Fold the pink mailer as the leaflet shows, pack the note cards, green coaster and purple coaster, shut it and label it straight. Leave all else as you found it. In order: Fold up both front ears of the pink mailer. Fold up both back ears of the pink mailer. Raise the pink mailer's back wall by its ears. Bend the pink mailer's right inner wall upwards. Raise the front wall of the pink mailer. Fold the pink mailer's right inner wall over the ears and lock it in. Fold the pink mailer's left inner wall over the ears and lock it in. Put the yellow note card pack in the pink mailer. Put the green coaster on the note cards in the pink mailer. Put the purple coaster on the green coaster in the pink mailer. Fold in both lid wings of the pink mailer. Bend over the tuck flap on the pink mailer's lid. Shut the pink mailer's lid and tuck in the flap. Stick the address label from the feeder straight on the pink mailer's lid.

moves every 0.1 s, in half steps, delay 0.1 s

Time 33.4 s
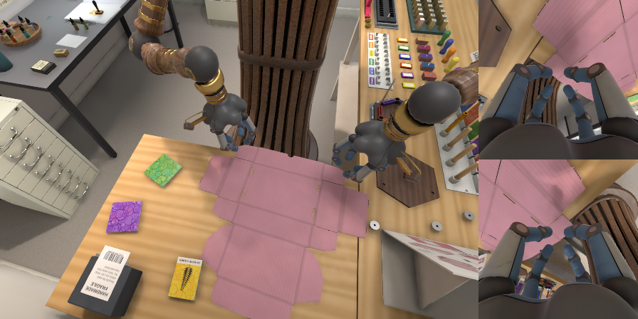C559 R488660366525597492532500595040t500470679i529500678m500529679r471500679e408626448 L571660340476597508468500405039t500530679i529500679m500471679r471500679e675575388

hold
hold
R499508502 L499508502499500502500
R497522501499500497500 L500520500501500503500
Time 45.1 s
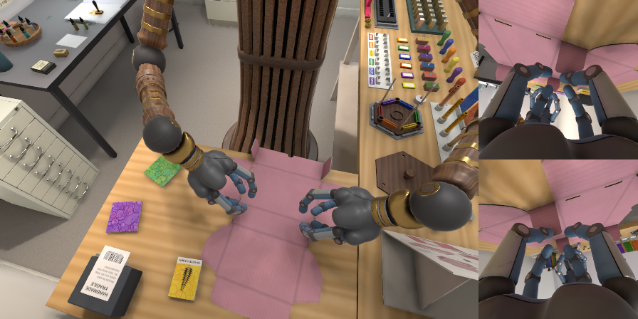C559 R493660315559578479580447527039t500471680i530500679m500529679r471500679e416626425 L534659300441578520546553429026t500517673i530500679m500471679r471500679e644596364

R531526493484482502500 L468536515486520507500t500522510e478518500
R528530494487484501500t500500499 L473534513487516505500t500514505e480512496
R523530496488488502500t500501499 L478530511490512504500t500507502
R515528500492492503500t500501499 L482528512492508503500t500502500
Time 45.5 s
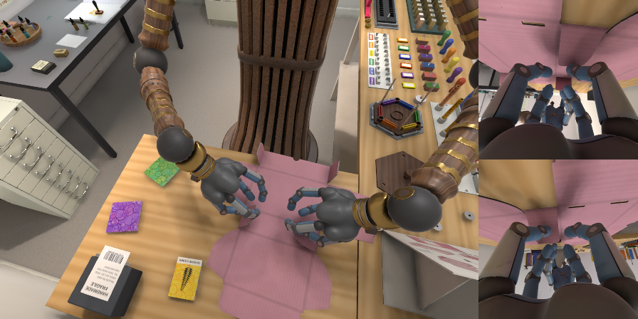C559 R499666313561577479576451543042t500468680i530500679m500529679r471500679e418626424 L528666303440577521533548419047t500537682i530500679m500471679r471500679e641599364

R510520502495494502500t500501500 L487520510495506502500t500498499
R499506502497496501500 L498506504496504500500t500496498
R484484507t500501500 L512484496t500496498
R467466512 L528466490501498498500t500495498
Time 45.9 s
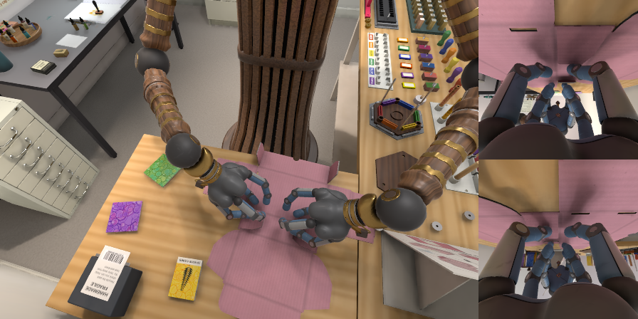C559 R501670312561577479574455549040t500470679i530500679m500529679r471500679e418626424 L526670304439577521528545415046t500536681i530500679m500471679r471500679e640601365

R456462519500500504500 L543460485502494494500t500496499
R447466519501500507500 L550464484506492491500t500497499e524468488
R442476522503500508500 L553474481507488488500t500498499e523466486
R444484520505500509500 L551482480508486486500e518470488
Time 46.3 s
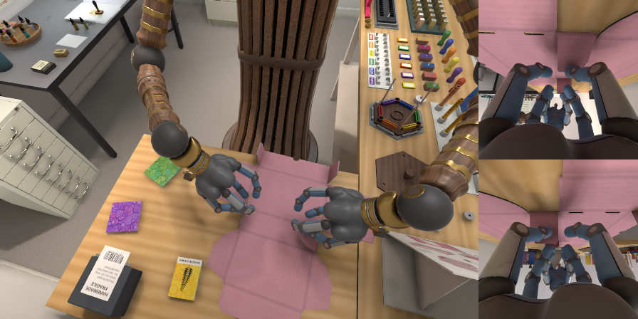C559 R491662316558579479576457548040t500470679i530500679m500529679r471500679e413625427 L536662300442579520535546418041t500531679i530500679m500471679r471500679e646595364

R456486517505498509500 L536482485505488487500t500499500e512474487
R474484511503498508500 L523484492502494490500
R489490506 L510490497
hold
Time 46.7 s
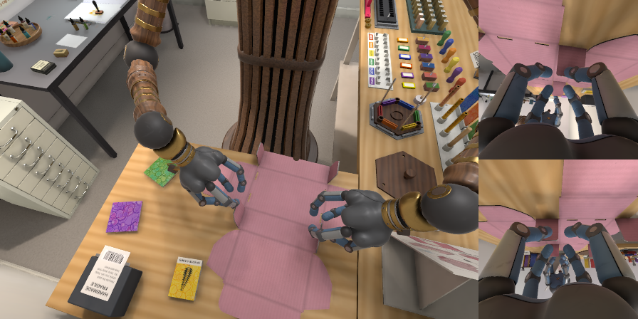C559 R483659319553583481579460548040t500470679i530500679m500529679r471500679e409622427 L544659297447583518544545422040t500530679i530500679m500471679r471500679e648590363

L498498504500500500500
L498498504
R499500502502500501500t500503499i497500500m500498500r502500500 L497498501501500498500t500497500i497500500m500503500r503500500
R497498497510496506500t500506497i493500497m500493497r507500497 L495498496502506490500t500495498i492500497m500508497r508500497
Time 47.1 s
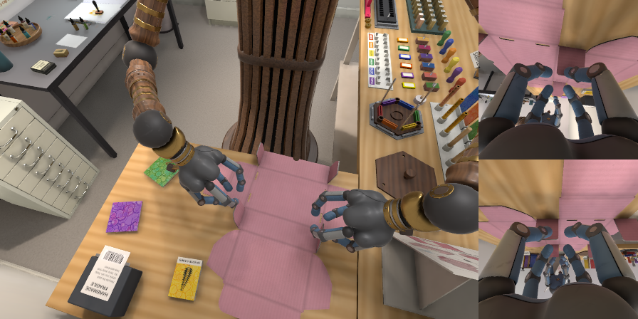C559 R483659319553583482579460547039t500471679i529500679m500529679r471500679e409622427 L544659297448583518544545423039t500529679i529500679m500471679r471500679e648590363

R496498490520494510500t500501500i500499500m500500501r500500501 L493498491505514483500t500499500i499500500m500501500r501500500
R495498481529490514500t500503499i495500498m500495498r505500498 L491498485509520473500t500495498i493500497m500507497r507500497e445464424
R495498476536488519500t500512494i482500491m500483491r517500491 L489498485511524468500t500502501i502500501m500498501r498500501
R495498474539486520500t500499500i502500501m500501500r499500500 L488500482514524465500t500501501
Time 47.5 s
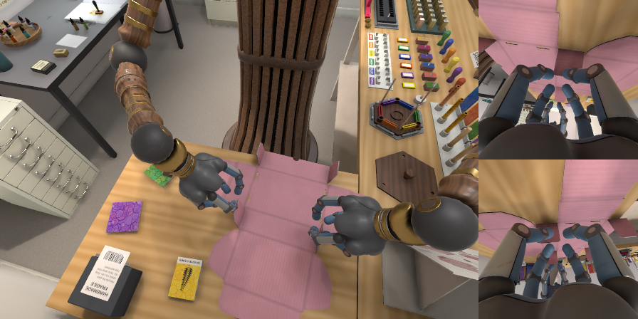C559 R482660315544590504580459545023t500478676i520500675m500520675r480500675e406610407 L543659294467589530541542419029t500525678i524500677m500477677r477500677e638582348

R496504477540488518500t500504499i495500498m500494498r506500498 L488504482517522464500i503500502
R498508478540490518500t500493504i510500505m500510505r490500505 L487510484520518463500
R500514478540490518500m500507504r493500504 L484514487520516463500
R503522482534494516500 L485522490516512466500
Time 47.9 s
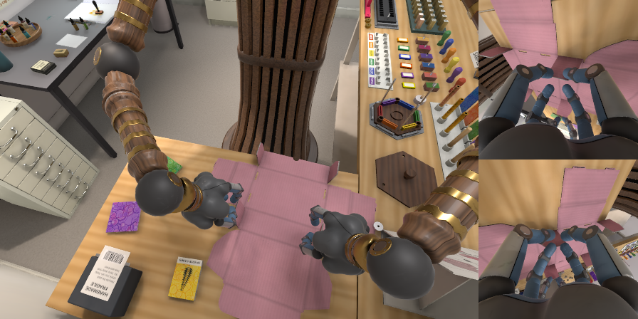C559 R481662311530589535582457538030t500475678i524500677m500524677r477500677e416595381 L541662290496589546541543420034t500527679i527500679m500474678r474500678e615574331

R503530486531496515500 L486530492515508467500
R504530491525496512500i501500501 L487532495514506471500
R505532493518498509500 L486534498508504480500
R505532498510500508500 L490534504503502486500
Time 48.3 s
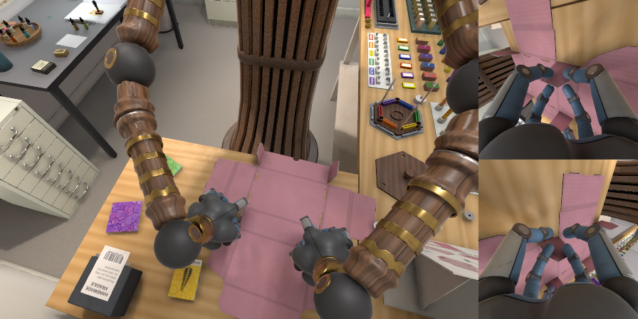C559 R482669308522582554584457532034t500473679i527500679m500527679r474500679e434588368 L539669288516582555546543422034t500527679i527500679m500474678r474500678e591574326

R504524502504500506500 L495524507501500492500
R503514503 L498514506500500496500
L498508504499500497500
hold
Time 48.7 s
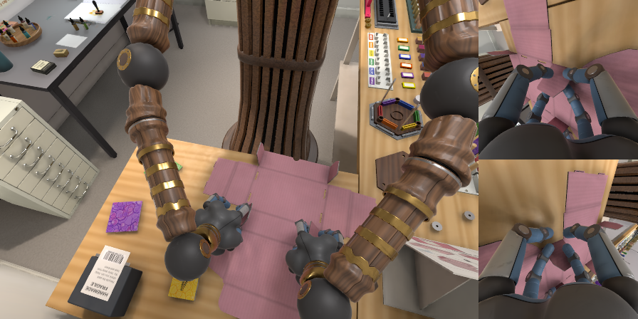C559 R483672308520581555586458531034t500473679i527500679m500527679r474500679e439587366 L539672289520581556548541423034t500526678i527500679m500473679r474500678e585575326

Rr499501500 L498502506
hold
Rr498501500
R498494504 L498500504m501501500
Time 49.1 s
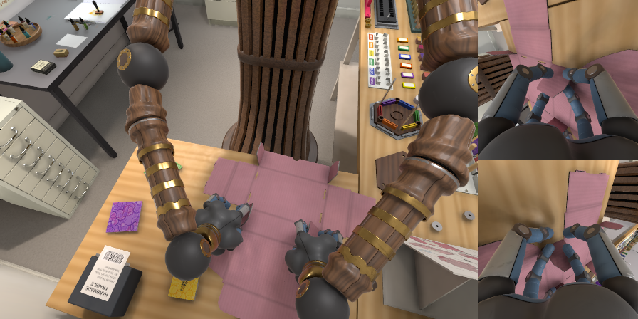C559 R483673308520581555586458531034t500473679i527500679m500527679r474500678e439587366 L538672289520581555549541423034t500526678i527500679m499473679r474500678e585575326

R498480504496500500500 L499496502t500502501
R499466502492500499500e470494505 L502494501
R499452502488498497500e457492511 L507490499
R502444501486498497500 L511490494
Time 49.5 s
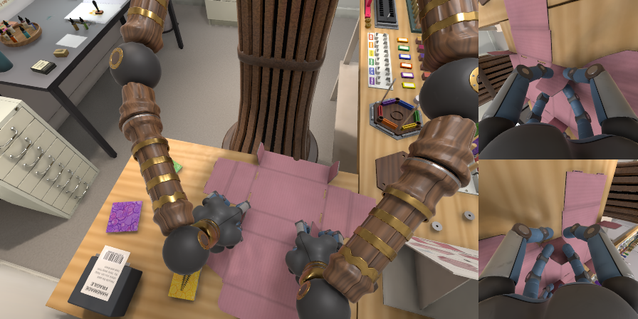C559 R483666308520584550585460534034t500473679i527500679m500527679r472500679e431587369 L539672288520581555548541423034t500527679i527500679m500474679r474500678e586575326

R507450499486500497500r501500500 L515496489499500502500e482492497
R512464496489502495500 L517500490t500499500e480496496
R516484493 L514500493e480498496
R513498495502500501500 L508500497
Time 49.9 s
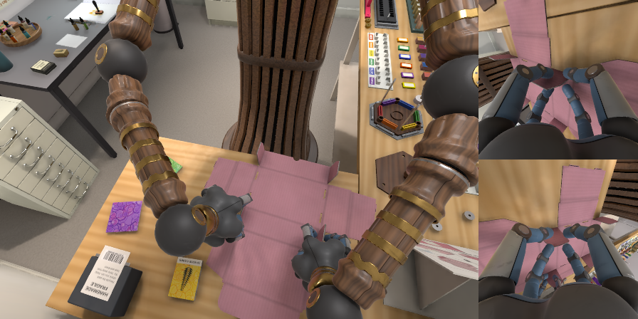C559 R485659306522588543585461536034t500473679i527500679m500527679r473500679e426587371 L542672285519581555548542423034t500527679i527500679m500474679r474500678e585574325

L505498498500500500500
R501498503500500500500
hold
hold
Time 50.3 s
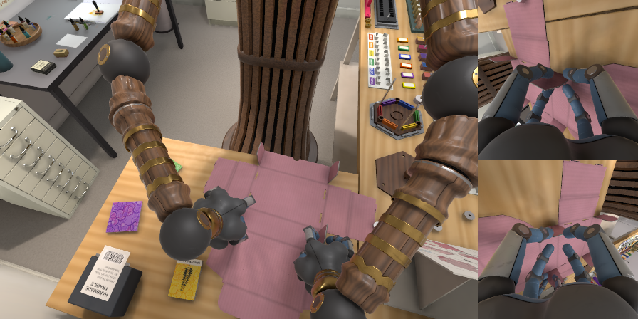C559 R486659306521587544585461536034t500473679i527500679m500527679r473500679e427586370 L543672285519581556548542423033t500527679i527500679m500474679r474500678e585574325

hold
R498510499504500500500
R499524497509500499500 L500500504
R502536494513498499500 L501502503
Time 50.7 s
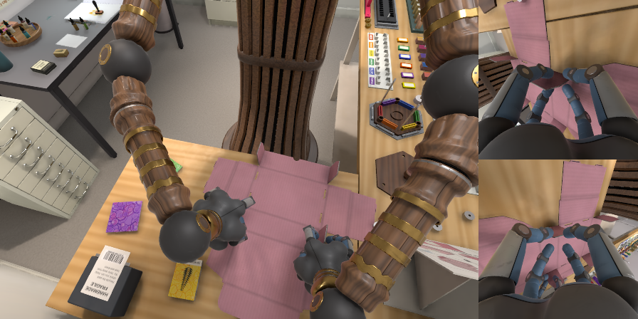C559 R486662305522586547584459535034t500473679i527500679m500527679r473500679e431586368 L543672285519581556548542423033t500527679i527500679m500474679r474500678e585574325

R502542494513498501500 L501502503
R503540497509500504500
R504534500507500505500 L500500504
R504524502505500504500
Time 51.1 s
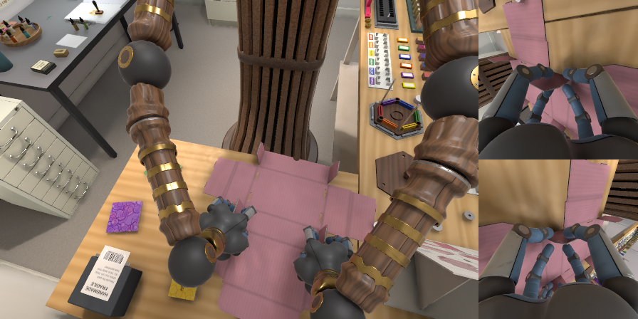C559 R487671304520581555585457532034t500473679i527500679m500527679r473500679e445583363 L543673285519581556548542423033t500527679i527500679m500474679r474500678e585574325

R503514503 L498500504
R500504504499500502500 L498498504
hold
hold
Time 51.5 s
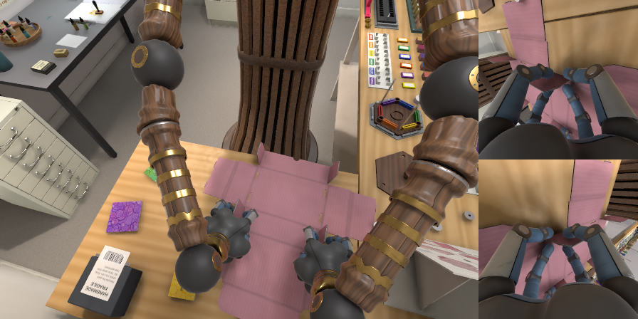C559 R487673304519581556585458531034t500473679i527500679m500527679r473500679e449583361 L543673285519581556548542423033t500527679i527500679m500474679r474500678e585574325

hold
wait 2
R500496506
L500496506
hold
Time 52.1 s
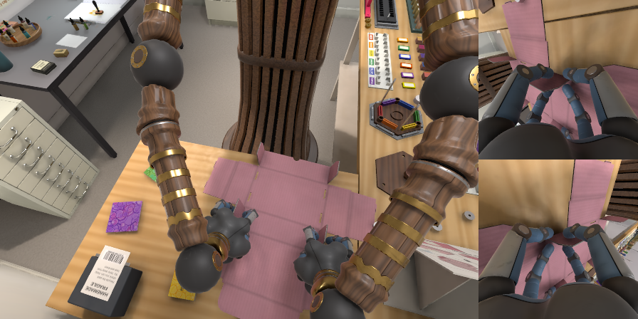C559 R487673304519581556585458531034t500473679i527500679m500527679r473500679e449583362 L543673285519581556548542423033t500527679i527500679m500474679r474500678e585574325

hold
hold
Rt500505500i495500500m500495500r504500500 Lt500494500i495500500m500505500r504500500
hold
Rt500505500i495500500m500494500r505500500 L498498504t500494500i494500500m500505500r504500500
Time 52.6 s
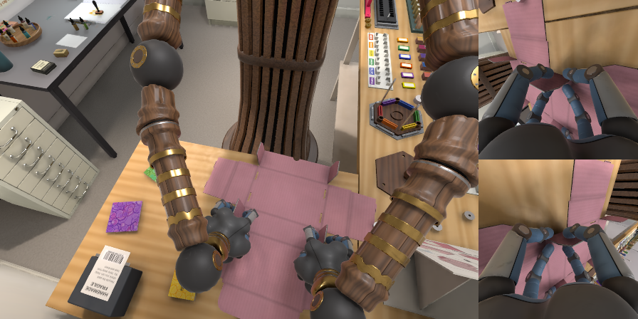C559 R487673304519581556585458531029t500476679i525500679m500525679r475500679e449583362 L543673285519581556548542423028t500523679i525500679m500476679r475500679e585574325

Rt500505500i494500500m500494500r505500500 Lt500494500i494500500m500505500r505500501
Rt500505500i494500500m500494500r505500500 Lt500494500i494500500m500505500r504500501
Rt500505500i494500499m500494499r505500500 Lt500494500i494500500m500506500r505500500
Rt500505500i493500499m500494499r505500500 Lt500494499i494500499m500506499r507500499
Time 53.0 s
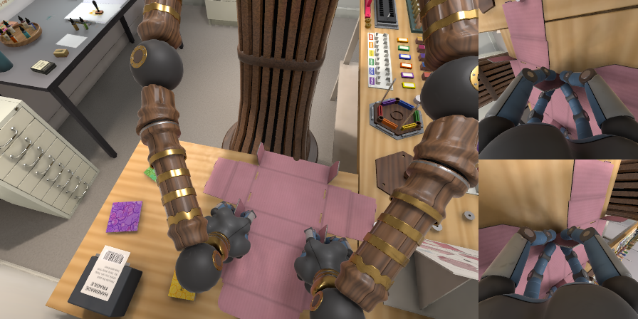C559 R487673304519581556585458531016t500482679i519500680m500518679r481500679e449583362 L543673285519581556548542423014t500516679i518500680m500482679r480500680e585574326

Rt500505500i494500500m500494500r505500500 Lt500494499i493500499m500506499r507500499
Rt500505500i494500500m500495500r506500500 Lt500499500i494500500m500503500r506500500
Ri500500499m500500499r501500499 Lt500498499i498500499m500502499r502500499
Rt500512493i481500488m500482488r518500489 Lt500486492i482500488m500519488r519500488
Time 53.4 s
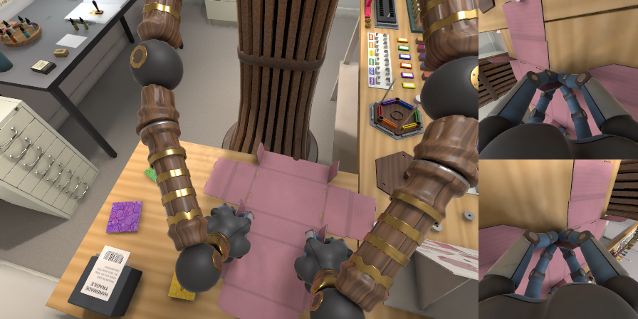C559 R487672304519581556585458531007t500487680i514500681m500513680r485500680e449583361 L543673285519581556548542423008t500513680i513500680m500485680r485500680e585574326

Rt500523483i465500473m500465473r534499474 Lt500474482i466499473m500535474r535501473
Rt500530476i456500462m501455462r543499463 Lt500468474i457500461m500543462r543501462
Ri458501464m501457463r541499465 Lt500469476i458500463m501542464r541502464
Lt500470477i459500464r541502465
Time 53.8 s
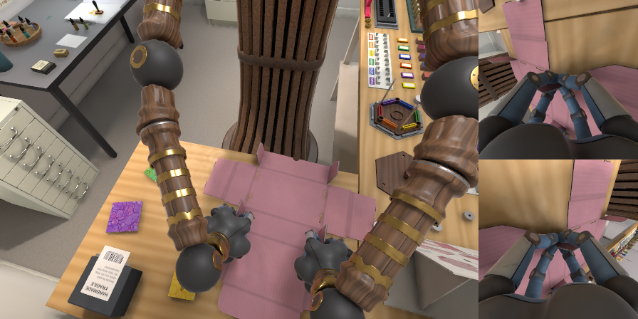C559 R487673304519581556585458531001t500490677i511499677m499510677r488501677e449583362 L543673285519581556548542423002t500509677i510500677m499488677r488498677e585574326

L498496504r540503466
L497496503
hold
R499496508 L496498505
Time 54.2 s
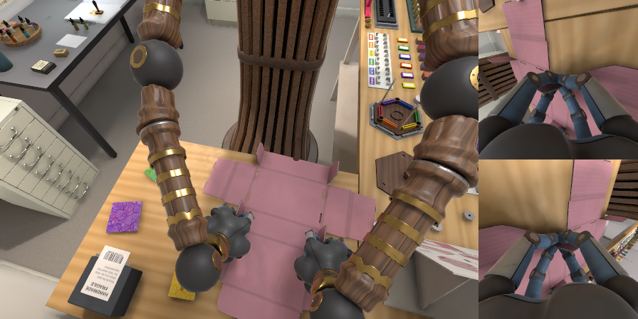C559 R487673304519581556585458531001t500490677i511499677m499510677r488501677e449583362 L543673285519581556548542423002t500509678i510500677m499488677r488498677e585574326

L496498505501500498500
hold
hold
hold
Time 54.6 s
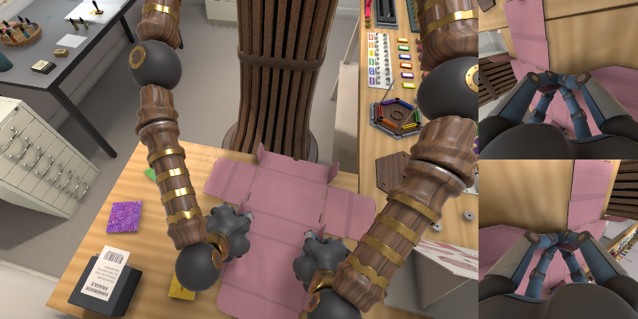C559 R487673304519581556585458531001t500490677i510499677m499510677r488501677e448583362 L542673285520581556548542423002t500509678i510500677m499488677r489498677e583574326

hold
R500494506492500503500i460502465m503459464r540498466 L500494506492500503500
R500490511485500505500 L498490510485500505500m503541465r540504466
R500488517478500506500 L498484514477500508500
R499486519474500507500e426520533 L500484517475500509500
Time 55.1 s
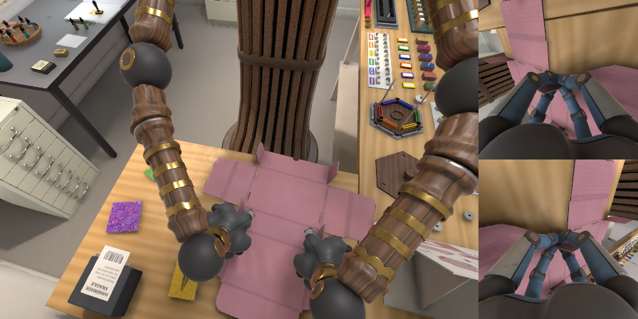C559 R487671305516587547587465535001t500490677i510500677m499510677r488501677e437588367 L542672286517587547547535419002t500509678i510500677m499488677r488499677e596573326

R498484521473500508500 L499484519474498511500
R496486520470500509500 L496484520469498511500
R494486521465498512500 L495484524465500512500e585492524
R491484522461498512500 L494484526460498514500e586492528
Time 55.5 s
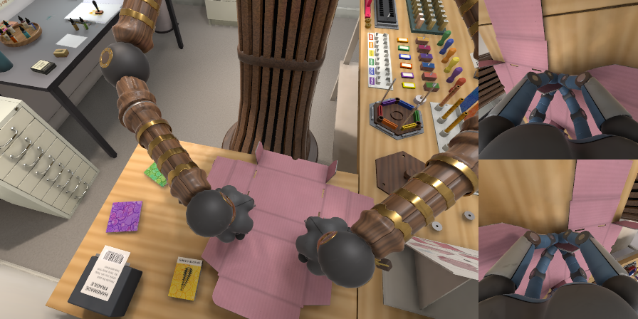C559 R486669308508596526589481542001t500490677i510499677m499510677r488501677e421592376 L542669289510596526545519413001t500509678i510500677m499488677r488499677e616571330

R490484520455496514500 L494484526455496516500e588500538
R487486516451494515500t500529477i460503466 L492484525452496517500e582506542
R486488514451494515500 L492488525452494517500r540505466
R487492512451494515500 L492492525451492515500
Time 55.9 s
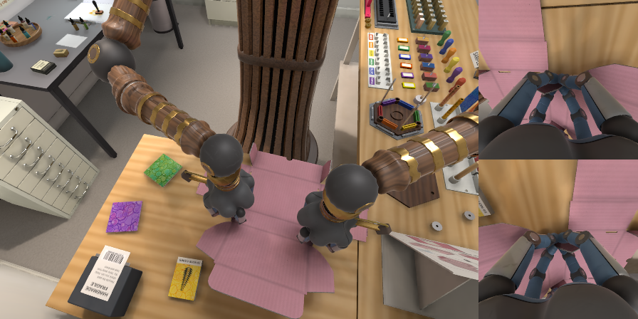C559 R484666310498600491588506547001t500490677i510500677m499510677r488501677e408596388 L540666293498600491548493412001t500509678i510500677m499488677r488499677e634572340

R485498509450492516500 L489496526449494514500
R485500511451492515500 L489500526449494514500
R485504511452494513500 L489504526452494513500
R485506511452494513500 L488506523452494511500
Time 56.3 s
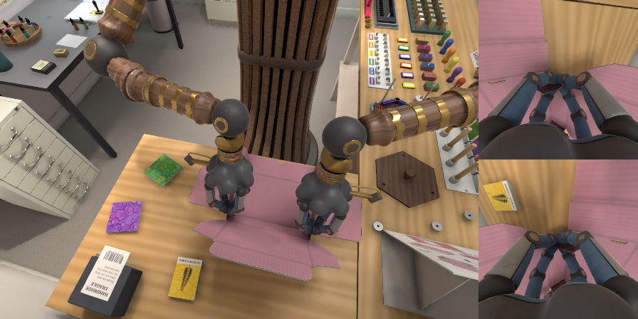C559 R481665311490589456584532544001t500490677i510500677m499510677r488501677e401600399 L537665297489589456554468422001t500509678i510500677m499489677r488499677e644581351

R485508509457494511500 L490510520458494509500
R488510508467496508500 L491510518465494507500m504540465r540506466
R491508505475496507500i460503467m504459465 L493508512474496505500
R494506504485498505500 L495506507484498502500
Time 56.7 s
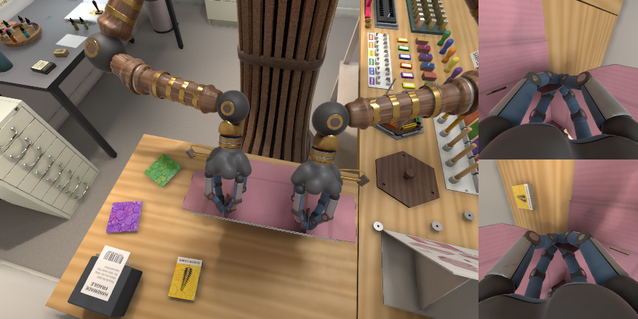C559 R478666312486574434580547537001t500490677i510500677m499510677r488501677e397603407 L535666300486574434559453435001t500509678i510500677m500489677r488499677e645592361

R497504501493500501500 L498504504
R499502502
hold
hold
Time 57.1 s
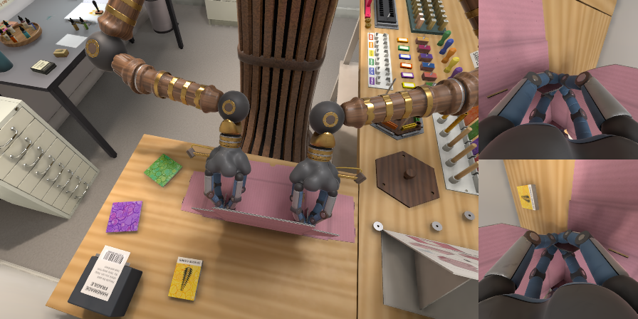C559 R478667312486572432580549535001t500490677i510500677m499510677r488501677e396604408 L535667300486572432560451436001t500509678i510500677m500489677r488499677e645593362

Rt500520486i472503480m503471479r528498480 Lt500470476m504540466
Rt500505497i493501496m501492496r507499496
Rt500499500i501500500m500501500r499500500
Rt500499500m500501500
Rt500499499i501501499m501502499r499500499 Li459499464m505540467r539507467
Rt500499499i502501499m501502499r499500499
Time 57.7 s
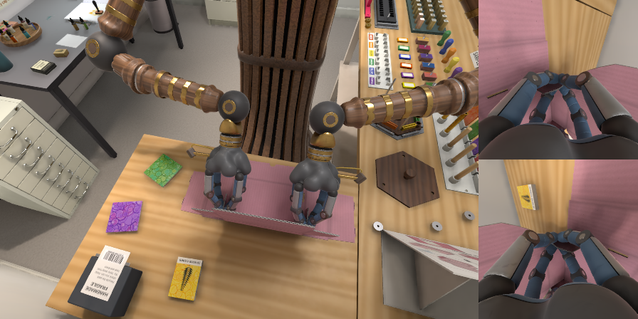C559 R478667312486572432580549535006t500487678i513499678m498512678r485501678e396604408 L535667300486572432559451436001t500510678i510500677m499489677r488499677e645593362

Rt500493500i507501500m501508500r493500500
Rt500485501i515501501m502516501r485499501
Rt500481500i519501501m501520501r481499501
Rt500482500i519500501m501519501r481500501
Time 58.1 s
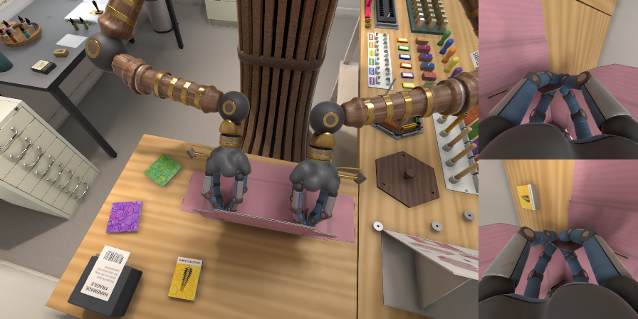C559 R478667312486572432580549535028t500476678i523500678m500523677r476500678e396604408 L535667300486572432559451436001t500510678i510501677m500489677r488499677e645593362

Rt500484501i518500501m500517501r482500501
Rt500486501i515500501m500514501r486500501
hold
Rt500496500m500505500
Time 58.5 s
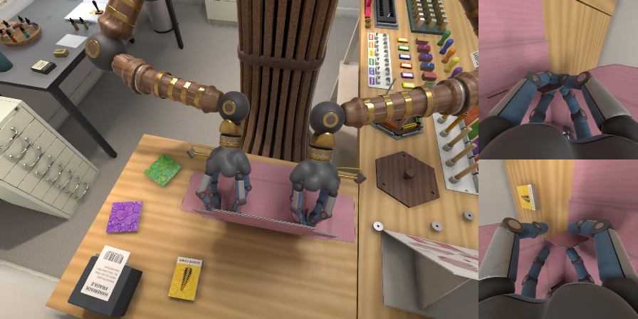C559 R478667312486572432580549535070t500455679i544500679m500544679r455500679e396604408 L535667300486572432559451436001t500510678i510501677m500489677r488499677e645593362

Rr497500500
Rm500501500 Lt499469476m506539468r539507467
R499496502
R500492506r498500500
R501486513503500499500
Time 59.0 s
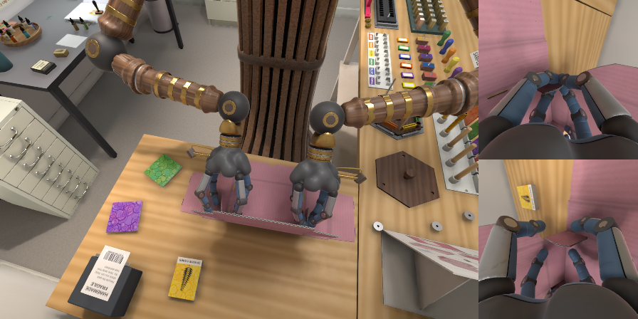C559 R478666312486572432580549535075t500453679i547500679m500547679r452500679e396604408 L535667300486572432559451436001t500510678i510501677m500489677r488499677e645593362

R502474522504500500500r501500500
R501464529507500499500r501500500
R500462532510500497500
R496462535515500495500
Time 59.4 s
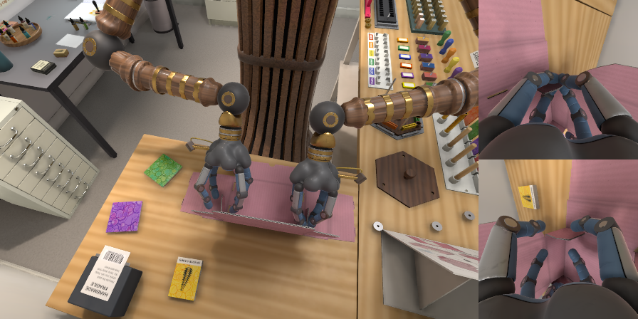C559 R478660317487575435580547538075t500453679i547500679m500547679r452500679e394602408 L535667300486572432559451436001t500510678i510501677m500489677r488499677e645593362

R489462539529500488500 Lt499469475m506538468r539508467
R474466541542498481500e474482517
R457474543553494472500e480514554
R442486541554492464500e492542583
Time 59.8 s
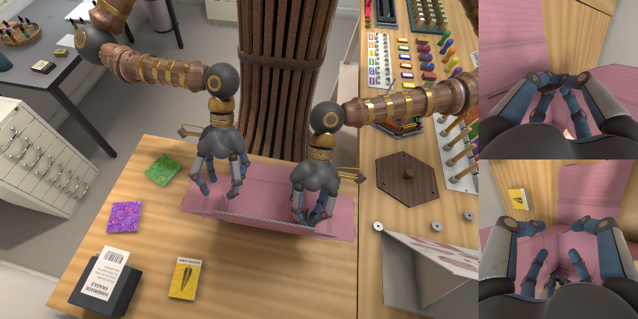C559 R475654326496589455583528548075t500453679i547500679m500547679r452500679e389600415 L535667300486573433559452436001t500510678i510501677m500489677r488499677e645593362

R427498531542490455500e482532596
R417510524529490451500e470512594
R412520520520492450500e474510591 L502500501498500504500
R415530517516494450500e490516578 L504500500501500509500
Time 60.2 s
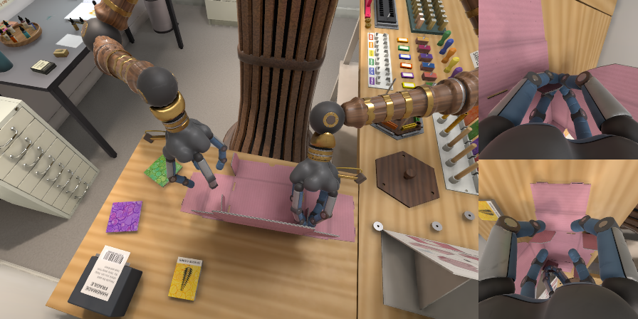C559 R460654333529594482581486556075t500453679i547500679m500547679r452500679e384605435 L535667300486572432560452436002t500510678i510501677m500489677r488499677e646593362

R433538511510496459500 L511500500502500516500
R453544509503498471500 L513500499502500520500t499469475i459498464m506538469r539509468
R474536505500500485500 L513500499502500520500
R487524505499500493500 L511500500502500516500
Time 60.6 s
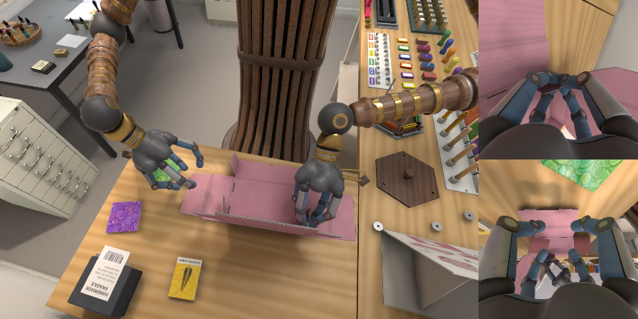C559 R448663336555583488572461557075t500453679i547500679m500547679r452500679e386610446 L537667299478572434565460435001t500510678i510501677m500489677r488499677e652592368

R495512502 L506500500
R499504502500500500500
L500500500499500502500
hold
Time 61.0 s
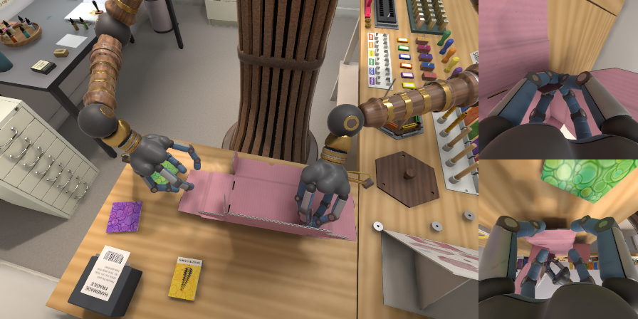C559 R447665336556582488571460558075t500453679i547500679m500547679r452500679e387610447 L537667299474571435566464435001t500510678i510501677m500489677r488499677e654591370

hold
Lt499468475m506537469r539510467
hold
R500500500
R501500498
hold
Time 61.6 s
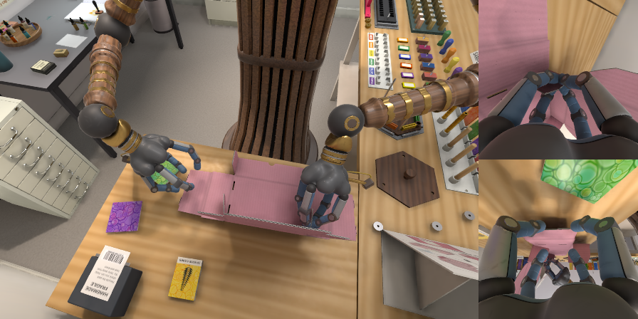C559 R447665336556582488571460558075t500453679i547500679m500547679r452500679e387610446 L537667299474571435567464434001t500510678i510501677m500489677r488499677e654591370

hold
Lt499468475i459497464m506537470r539511468
hold
R502502501
R502508496500498500500
R505514489
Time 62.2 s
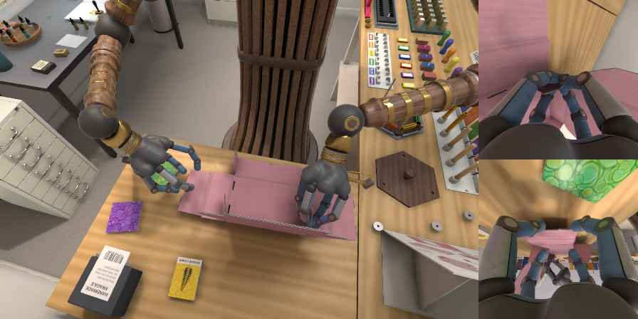C559 R447666335556582488571460558075t500453679i547500679m500547679r452500679e387610445 L537667299474571435567464434001t500510678i510501677m500489677r488499677e654591370

R509522484500496500500
R513522484500496500500
R521514487500496500500
R525502493499498497500 L499500502499500497500t499468474i459496463r539512467
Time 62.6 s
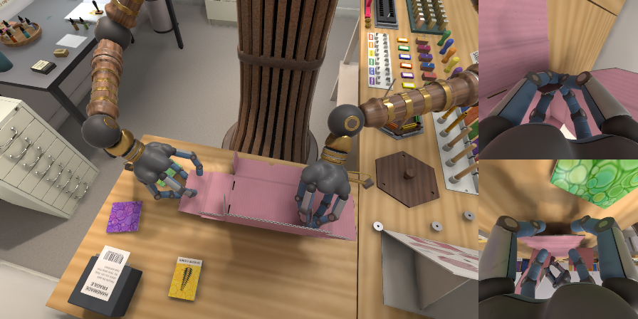C559 R449670332557582490569459559075t500453679i547500679m500547679r452500679e389611440 L537667299474571435567464434001t500510678i510501677m500489677r488499677e654591370

R525486497497500492500 L495500502497500492500
R522468498494504489500 L490500504496500488500
R520454499493506486500 L485500505495500481500
R519446501491506485500 L485500505495500481500
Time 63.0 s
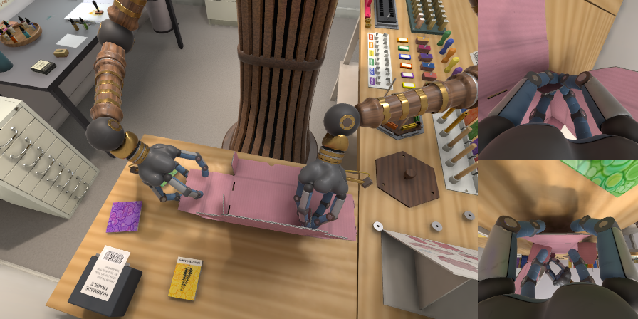C559 R455666330561578487567457560075t500452679i547500679m500547679r452500679e391613442 L537667299479572434564459435001t500510678i510501677m500489677r488500677e649592365

R522444500490504487500e503504514 L490500504497500486500t499468475m507536471
R529444499491504490500 L494500504497500492500e481510492
R534448496493504491500t500501500
R538452496494504489500 Lt499468474i459497463m509536470
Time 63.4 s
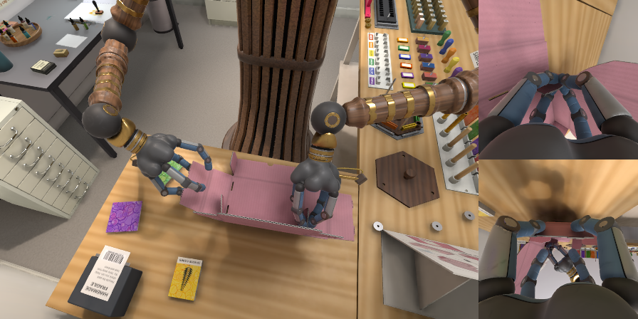C559 R460654330567571480566455560075t500452679i547500679m500547679r452500679e392615445 L535667300486572432560452436002t500510678i510500677m499489677r488500677e645593363

R543456496494504489500 Lt499468475r538512468
R547462495493504491500 Lt499468475m509536471
R552468493495504491500 Lt499468475
R557474493496504494500i498501499 Lt499468474i459497464
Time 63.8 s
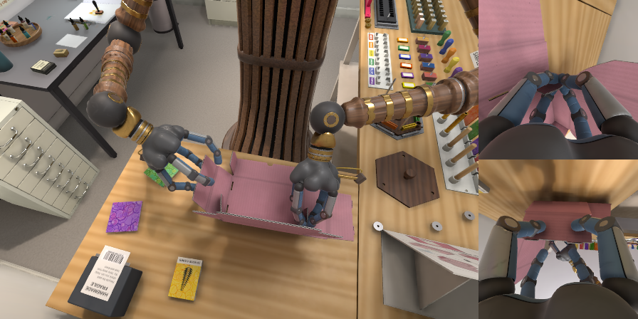C559 R469645328571566475564453560074t500453679i549499679m500547679r452500679e396618445 L535667300486572432560452436002t500510678i510500677m499489677r488500677e645593363

R557482493495504496500 Lt499468474
R559488494496504498500i498502499 Lt499468474
R559494494496504500500 Lt499468474
R557498493496506500500 Lt499468474m510536471
